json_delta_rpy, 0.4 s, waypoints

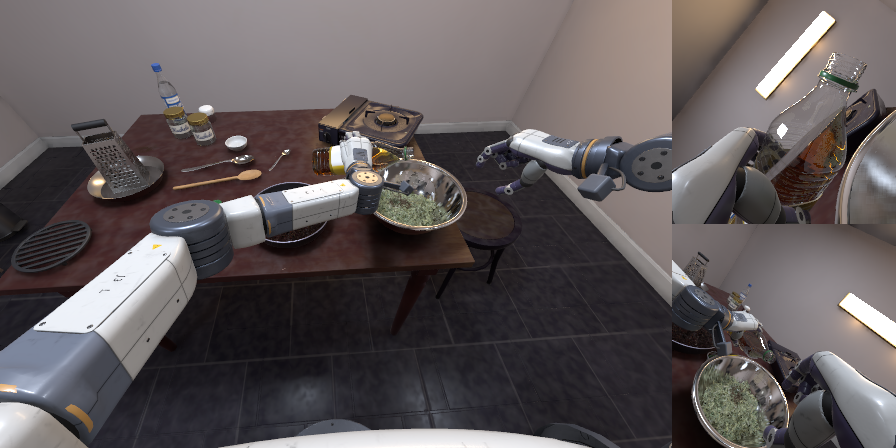R 529 -349 273, 36 21 -91, 79 45 42, 33, tips 15 14 124, 15 79 125, 6 44 74, -10 40 66, -21 39 60. L 746 -106 173, 71 9 -70, -71 13 -69, 67, tips 19 -5 125, 21 -88 126, 4 -87 126, -13 -87 122, -27 -86 110. Base. Camera 129 -6 609, 66 -5 -75, -7 -100 0

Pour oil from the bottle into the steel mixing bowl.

{"right": {"position": {"x": -1.2, "y": 0.5, "z": 0.8}, "rotation": {"roll": 0.0, "pitch": -0.1, "yaw": 0.0}, "thumb": {"thumb_x": -0.1, "thumb_y": 0.1, "thumb_z": 0.0}, "index": {"index_x": 0.0, "index_y": -0.1, "index_z": 0.0}, "middle": {"middle_x": 0.0, "middle_y": 0.0, "middle_z": 0.1}, "ring": {"ring_x": 0.0, "ring_y": 0.0, "ring_z": -0.1}, "little": {"little_x": 0.2, "little_y": 0.5, "little_z": -0.5}}, "left": {"position": {"x": -1.4, "y": 0.2, "z": 2.8}, "rotation": {"roll": 0.2, "pitch": -0.1, "yaw": 0.0}, "grip": 0.55, "thumb": {"thumb_x": 2.7, "thumb_y": -61.0, "thumb_z": -22.0}, "index": {"index_x": -0.2, "index_y": 31.7, "index_z": -4.9}, "middle": {"middle_x": 0.6, "middle_y": 21.5, "middle_z": -4.1}, "ring": {"ring_x": 1.0, "ring_y": 6.8, "ring_z": -0.9}, "little": {"little_x": -0.2, "little_y": -1.0, "little_z": 0.1}}, "base": {"forward": 0.0, "left": 0.1, "turn_left": 0.0}}
